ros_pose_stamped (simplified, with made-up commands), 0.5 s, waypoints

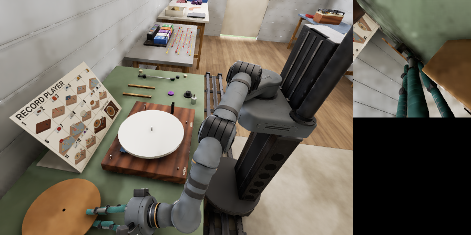R 619 530 29, 94 0 -35, -35 -1 -94, 31. Base. Camera 370 729 651, 5 -75 -66, -99 -12 6
pose: {position: {x: 0.6187, y: 0.5304, z: 0.0291}, orientation: {x: -0.583, y: 0.580, z: -0.404, w: 0.400}}
gripper: {position: 0.0312}
base: {forward: 0.0000, left: 0.0000, turn_left: 0.000}

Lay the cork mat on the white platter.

pose: {position: {x: 0.6244, y: 0.5307, z: 0.0543}, orientation: {x: -0.541, y: 0.533, z: -0.461, w: 0.459}}
gripper: {position: 0.0002}
